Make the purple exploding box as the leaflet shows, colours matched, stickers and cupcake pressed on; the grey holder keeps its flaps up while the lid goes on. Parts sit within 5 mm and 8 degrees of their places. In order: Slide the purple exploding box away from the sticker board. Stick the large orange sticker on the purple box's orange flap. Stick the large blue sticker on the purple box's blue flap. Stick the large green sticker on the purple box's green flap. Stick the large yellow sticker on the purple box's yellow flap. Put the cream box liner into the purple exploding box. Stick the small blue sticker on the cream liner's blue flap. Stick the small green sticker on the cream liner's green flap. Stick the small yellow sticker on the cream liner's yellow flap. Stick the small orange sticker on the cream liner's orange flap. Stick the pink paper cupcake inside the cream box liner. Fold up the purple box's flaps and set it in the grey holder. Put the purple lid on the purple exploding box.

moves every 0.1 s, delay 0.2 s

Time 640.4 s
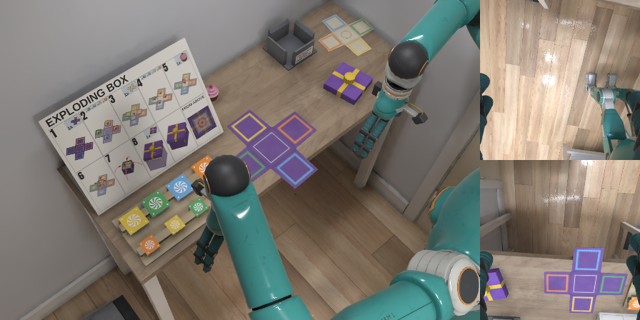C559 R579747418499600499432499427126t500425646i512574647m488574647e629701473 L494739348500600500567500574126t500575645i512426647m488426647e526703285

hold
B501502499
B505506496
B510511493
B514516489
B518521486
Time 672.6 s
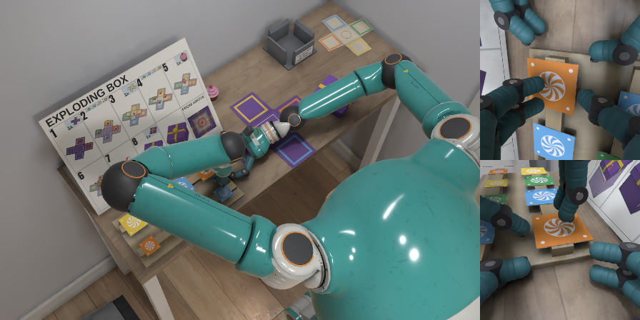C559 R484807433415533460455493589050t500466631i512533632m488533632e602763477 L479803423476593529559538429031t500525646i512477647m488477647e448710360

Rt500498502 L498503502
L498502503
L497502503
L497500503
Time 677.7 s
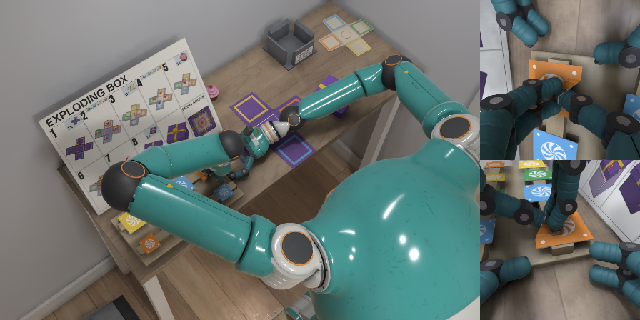C559 R484807433415533459455494589050t500466631i512533632m488533632e602764476 L478803424476593528559537429000t500506645i512494646m488494646e447710361

R502514500 L500494500
R502515500 L500493500
R502515500
L500493500
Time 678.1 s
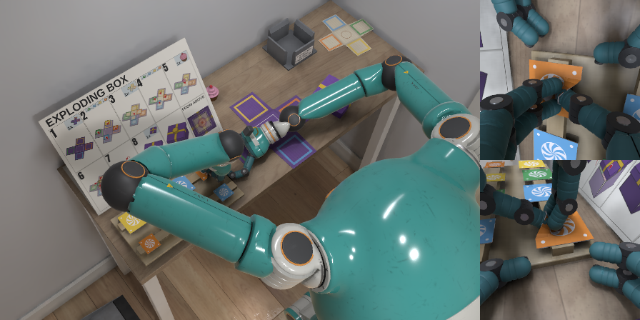C559 R484807433415533459455494589050t500466631i512533632m488533632e602765476 L478803424476593528559537428000t500506645i512494646m488495646e447710361

hold
hold
hold
hold
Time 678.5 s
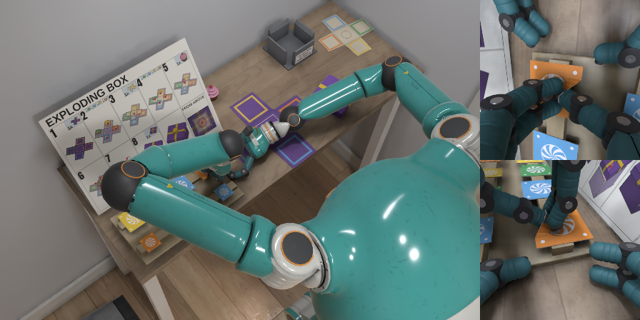C559 R484807432415533459455494589050t500466631i512533632m488533632e602765476 L478802424476593528559537428000t500506645i512494646m488495645e447710361

R502516500 L500493500
hold
R503517500 L501493500
hold
hold
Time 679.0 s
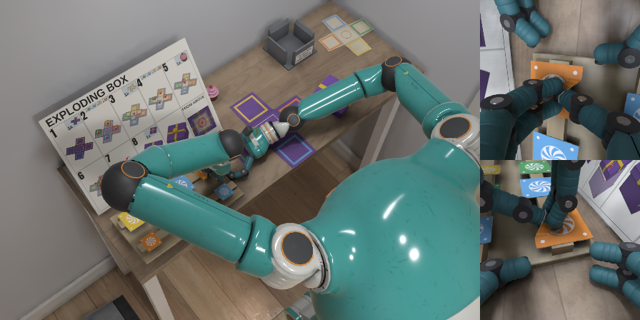C559 R484807432415533459455494589050t500466631i512533632m488533632e602765476 L478802424476593528559537429000t500506645i512494646m488495645e447710361

Rt500498501
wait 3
R503516500t500499502 L500495499
L500496499
R503515500 L500497500
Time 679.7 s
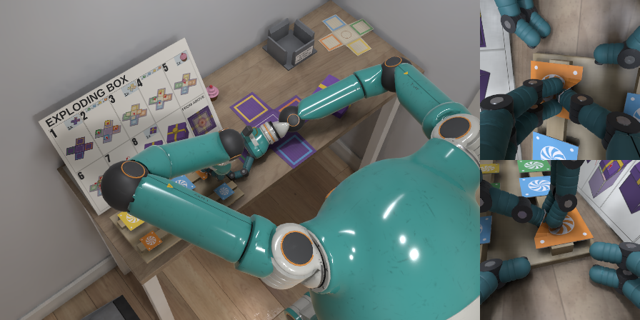C559 R484807432415532459455495589050t500466630i512533632m488533632e602765476 L478802424476593528559537429000t500506646i512494646m488495645e448710361

L500497500
R503514501t500499503 L501497500
L501498500
hold
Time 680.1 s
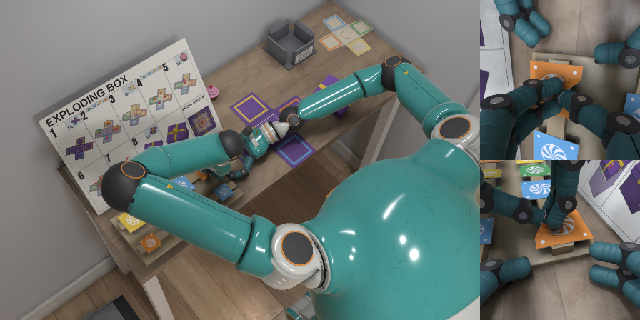C559 R484807432415533459455494589050t500466630i512533632m488533632e602765476 L478802424476593529559537429000t500506645i512494646m488495645e447710360

R503513500 L501498500
Rt500498502 L501499500
L501499500
R502512500 L501499500
